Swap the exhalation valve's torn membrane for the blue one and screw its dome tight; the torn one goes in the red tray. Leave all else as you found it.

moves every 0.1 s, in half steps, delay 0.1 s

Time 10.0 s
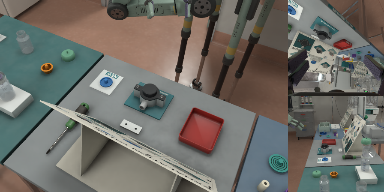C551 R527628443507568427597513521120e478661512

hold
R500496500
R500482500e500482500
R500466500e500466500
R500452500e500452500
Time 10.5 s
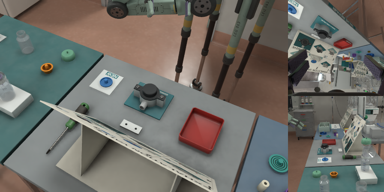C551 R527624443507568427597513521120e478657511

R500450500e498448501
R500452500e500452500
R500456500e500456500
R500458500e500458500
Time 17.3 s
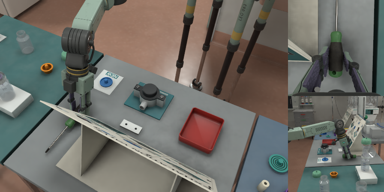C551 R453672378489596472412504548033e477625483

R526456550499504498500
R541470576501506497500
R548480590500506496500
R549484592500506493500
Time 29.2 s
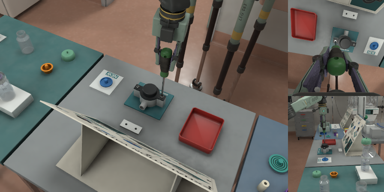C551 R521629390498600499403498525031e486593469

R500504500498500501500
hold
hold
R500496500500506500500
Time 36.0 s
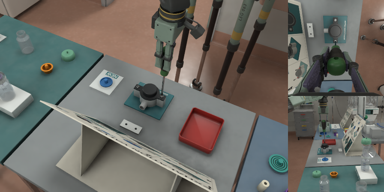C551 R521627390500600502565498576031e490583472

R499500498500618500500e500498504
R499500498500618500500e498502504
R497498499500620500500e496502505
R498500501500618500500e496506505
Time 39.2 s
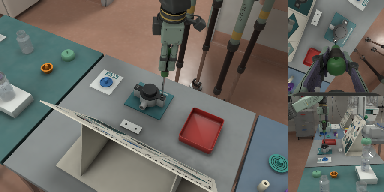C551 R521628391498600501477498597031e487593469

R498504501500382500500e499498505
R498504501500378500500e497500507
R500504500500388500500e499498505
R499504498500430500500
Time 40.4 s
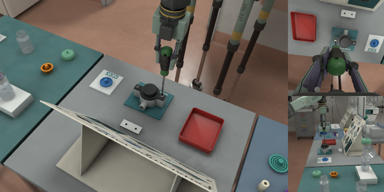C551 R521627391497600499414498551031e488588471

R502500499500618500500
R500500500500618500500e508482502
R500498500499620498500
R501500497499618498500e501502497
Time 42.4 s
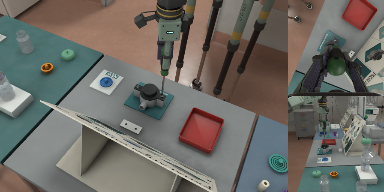C551 R521627390502600498481498402031e488585474

R500512500500518500500
R500510500500456500500
R499504498500406500500
R501504497500384500500
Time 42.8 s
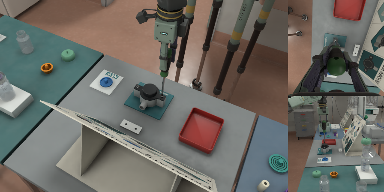C551 R521628390501600498484498401031e487588473

R501504497500380500500
R502504499500378500500
R500504500499378498500e499510494
R500504500499378498500
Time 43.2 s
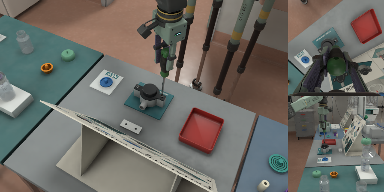C551 R521628390502600500565499424031e486593470

R502504499500376500500e502500496
R502504499500378500500e503500493
R500504500500380500500e503492501
R501504502500378500500e502496499
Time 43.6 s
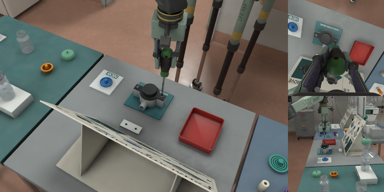C551 R521628390501600502600498502031e487593469

R501504502500378500500e501502497
R500504500500380500500e502498499
R500504500500378500500e500498500
R501504502500378500500e499496503
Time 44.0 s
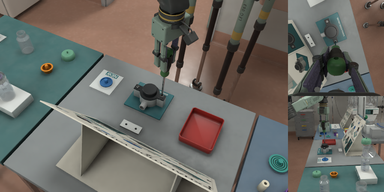C551 R521628390500600502561498579031e487592468

R501504502500378500500
R498504501500380500500e499500505
R498504501500380500500
R498504501500382500500e498498508
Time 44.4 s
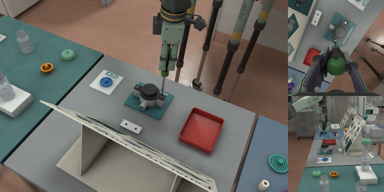C551 R521628391498600501477498597031e487593469

R499504498500380500500e499498505
R497504499500380500500e497502507
R500504500500386500500e497500507
R500504500500428500500
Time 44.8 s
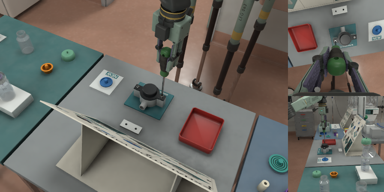C551 R521628391498600499411498545031e486592470

hold
R500504500500494500500
hold
hold
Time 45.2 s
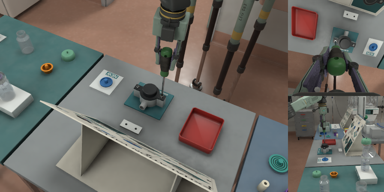C551 R521628391498600499403498525031e486592470

R499496498500506500500
R499490498500518500500
R500490500500556500500
R501494502500594500500
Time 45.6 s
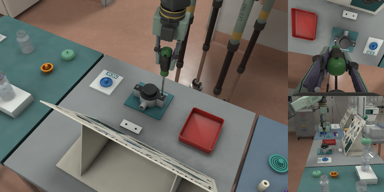C551 R521627390498600499406498535031e487590470

R500498500500614500500
R501500497499618498500
R502500499499620498500e509480504
R500498500500620500500e508486502
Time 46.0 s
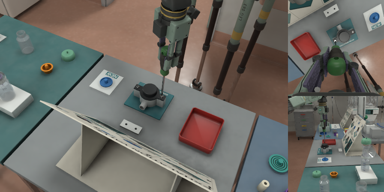C551 R521627390498600501452498588031e489584472

R500500500500618500500e502500496
R502500499500614500500e502496499
R500500500500618500500e498504497
R499498498500620500500e499504498
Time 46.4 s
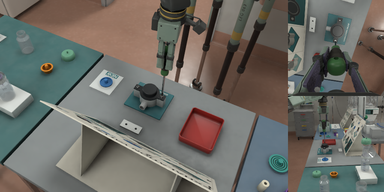C551 R521627390499600502537498593031e490583472

R499500498499616498500e497506499
R500500500500616500500e499498503
R500500500500620500500e498500504
R499498498500616500500e497506502
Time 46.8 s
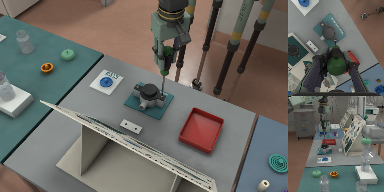C551 R521627390501600502598499519031e490583472

R497498499500616500500e498502504
R498500501500618500500e499500505
R500500500500616500500e500496507
R500500500500618500500e496504505
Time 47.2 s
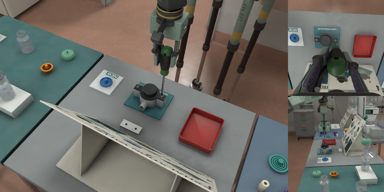C551 R521627390502600500579498438031e489584473

R498500501502620499500e497500507
R499500503502618499500e496504505
R499498503500618500500e498502504
R500500500500608500500e498504504
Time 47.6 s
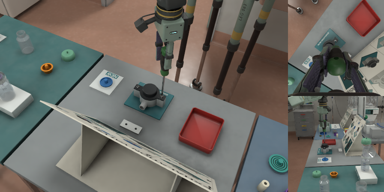C551 R521627390502600499502498400031e488584474

R500508500500568500500
R500514500500520500500
R500510500500456500500
R499504498500408500500
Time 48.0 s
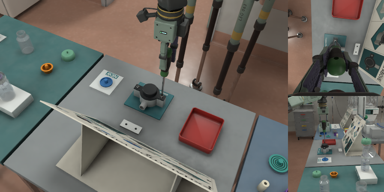C551 R521628390501600498467498406031e488586474

R499504498500384500500
R499504498500380500500
R502504499500378500500
R502504499500378500500e498514489
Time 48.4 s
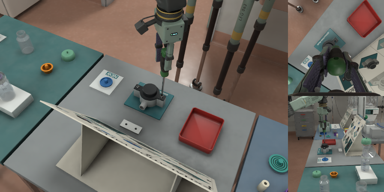C551 R521628390502600499547499412031e486593470

R500504500500376500500e500506496
R500504500500380500500e502496499
R502504499500380500500e502498496
R502504499500378500500e501502495
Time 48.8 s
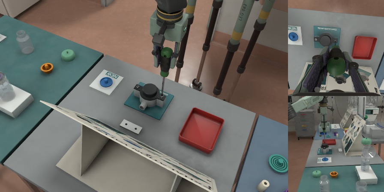C551 R521628390502600501598498481031e487593469

R501504502500378500500e502498496
R501504502500380500500e502498499
R501504502500380500500e501496502
R500504500500380500500
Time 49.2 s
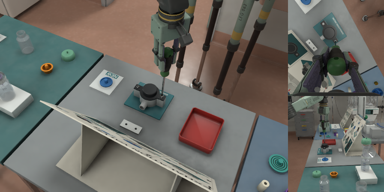C551 R521628390500600502577499564031e487592468

R500504500500378500500e501496502
R498504501500380500500
R498504501500378500500e499496505
R498504501500378500500e498502504
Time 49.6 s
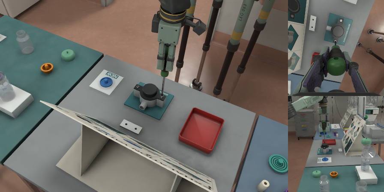C551 R521628390498600502511498599031e487593468

R498504501500380500500e497502507
R500504500500378500500e497502507
R500504500500378500500e495510503
R500504500500386500500e498498508
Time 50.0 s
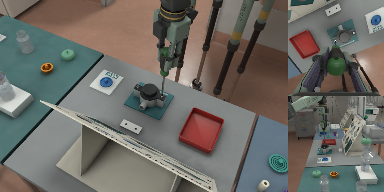C551 R521628391498600500422498563031e486593469

R499504498500428500500
hold
R500504500500494500500
hold
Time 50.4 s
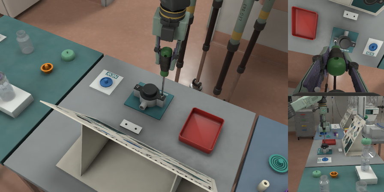C551 R521628391498600499403498525031e486592470

R500504500500500500500
hold
R500496500500506500500
R500490500500518500500
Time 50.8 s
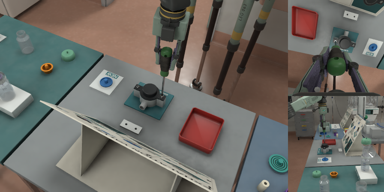C551 R521628391498600499403498525031e486592470

R500490500500556500500
R500494500500596500500
R500498500500614500500e516456511
R502498499500618500500e513464511
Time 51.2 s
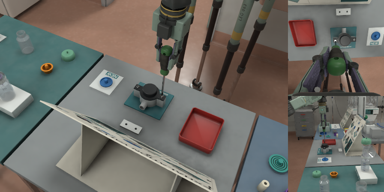C551 R521626391497600500427498568031e489586472

R502498499500620500500e505486501
R502500499500616500500e502496499
R499502498500618500500e501502497
R499500498500618500500e503498501
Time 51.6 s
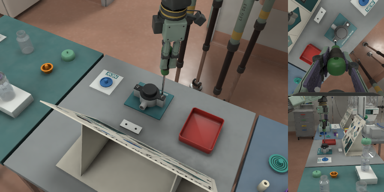C551 R521626390498600502506498600031e490583471

R500498500500616500500e500502500
R500498500500618500500e499498503
R499500498500618500500e498500504
R499500498500618500500e497506502
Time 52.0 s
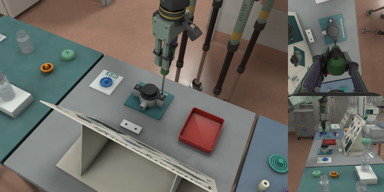C551 R521626390500600503580498560031e490583472

R500500500500618500500e498504504
R500500500500618500500e497502507
R500498500500620500500e498496508
R499500498500618500500e496506505
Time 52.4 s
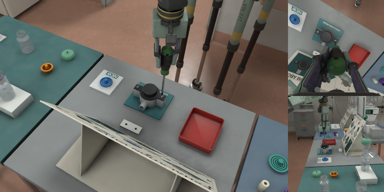C551 R521626390502600501597498477031e489583473

R497500499500620500500e497502507
R498500501500616500500e496504505
R499498503500618500500e496502505
R499500503502618499500e498502504
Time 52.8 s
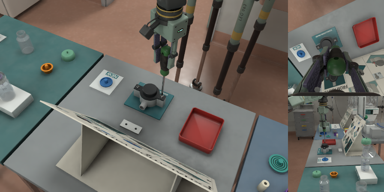C551 R521626390502600499554498416031e489584473

R498500501502618499500e498504501
R500500500500612500500e499500503
R501508502500568500500
R500514500500518500500
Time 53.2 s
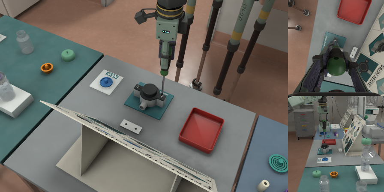C551 R521627390501600498466498406031e488584474

R499510498500454500500
R501504497500408500500
R501504497500384500500e492530486
R502504499500378500500
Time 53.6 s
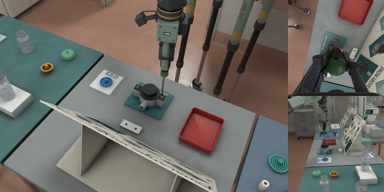C551 R521628390501600499506499400031e487589472

R500504500499380498500
R500504500499378498500e495522489
R500504500500382500500e500508493
R502504499500378500500e500506493
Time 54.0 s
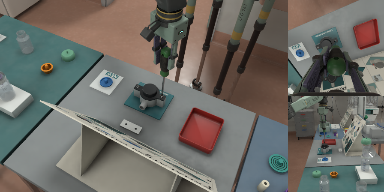C551 R521628390502600500581498441031e486593470

R502504499500378500500e501500495
R502504499500378500500e501500497
R501504502500380500500e502496499
R500504500500378500500
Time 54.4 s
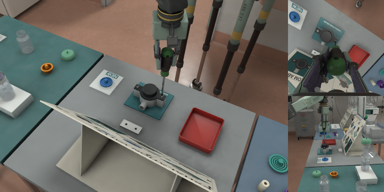C551 R521628390501600502597499525031e487592468

R500504500500380500500e502498499
R500504500500378500500e501498502
R499504503500380500500e501492506
R499504503500378500500
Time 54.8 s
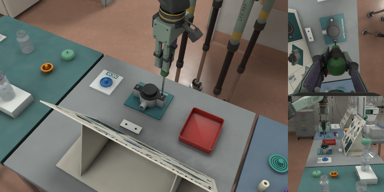C551 R521628390499600502552498585031e487592468

R498504501500378500500e499498505
R500504500500378500500e499498503
R498504501500378500500e498500504
R498504501500378500500e497502507
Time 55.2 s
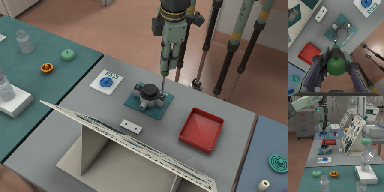C551 R521628391498600501457498590031e487592469

R497504499500380500500e495510503
R499504498500386500500e499498505
R499504498500428500500
R500504500500472500500
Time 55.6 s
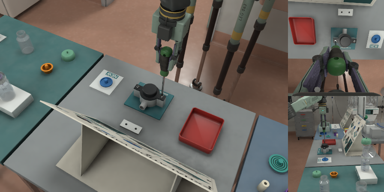C551 R521628391498600499405498530031e486592470

R500504500500494500500
hold
R500504500500500500500
R500496500500504500500
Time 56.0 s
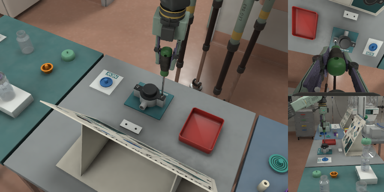C551 R521628391498600499403498525031e486592470

R500490500500518500500
R500490500500556500500
R500494500500594500500
R502498499500612500500e516456511
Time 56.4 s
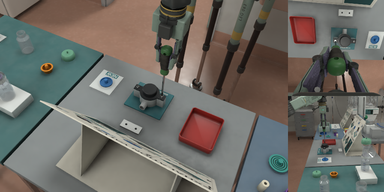C551 R521626391497600500420498560031e488588471

R502500499500618500500e515462510
R500498500500620500500e507486500
R500500500500618500500e502498499
R501500497500618500500e501502497
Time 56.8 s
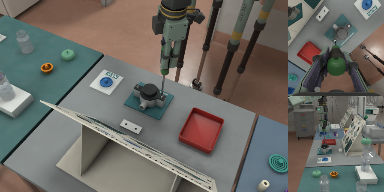C551 R521626391498600502495498600031e490583472

R502500499500616500500e502498499
R500500500500618500500e500500500
R499498498500618500500e497506499
R499498498500618500500e498504501
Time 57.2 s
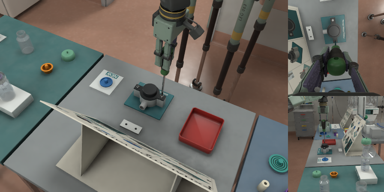C551 R521626390500600503573498568031e490583471

R499500498500618500500e498502504
R498500501500618500500e497498507
R500500500500618500500e495506503
R500500500500616500500e500498507
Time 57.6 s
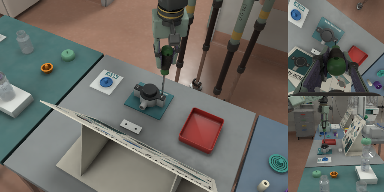C551 R521626390502600502599498486031e489584472

R499500498500616500500e499502505
R498498501500620500500e498498508
R498500501500618500500e496504505
R498500501500616500500e496504505
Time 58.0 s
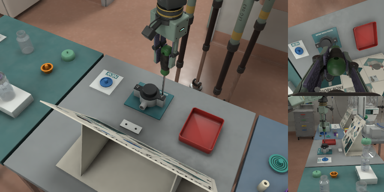C551 R521626390502600499554498416031e489584473

R498500501502618499500e498500504
R499498503502618499500e498502501
R501500502500610500500e499500503
R500508500500572500500
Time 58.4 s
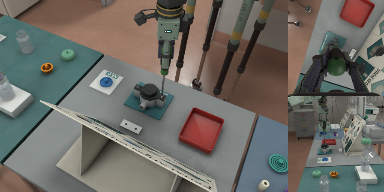C551 R521626390501600498472498404031e488584474

R500514500500518500500
R500510500500458500500
R499504498500414500500
R501504497500394500500
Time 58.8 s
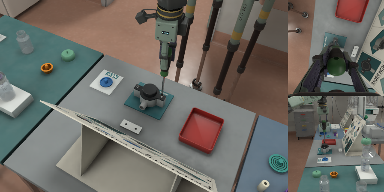C551 R521628390502600498493498400031e487587473

R502504499500388500500e493528485
R502504499500388500500
R500504500500388500500
R500504500500384500500e498512492
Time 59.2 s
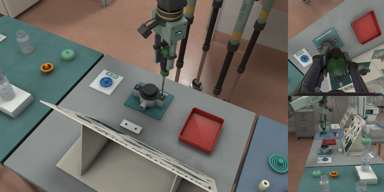C551 R521628390502600500567499426031e486593470

R500504500499386498500
R502504499500388500500e502500496
R502504499500388500500e504494495
R502504499500386500500e501502495
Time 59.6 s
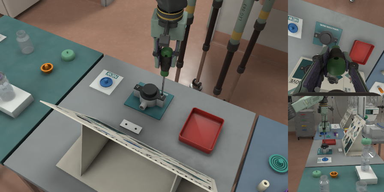C551 R521628390501600502600499499031e487593469

R500504500500386500500e502496499
R500504500500388500500
R501504502500388500500e501498502
R500504500500386500500e500500500
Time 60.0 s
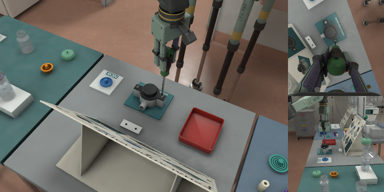C551 R522628390499600502568499573031e487592468

R498504501500388500500e499498503
R498504501500388500500e498500504
R498504501500388500500e498504504
R498504501500386500500e499498505
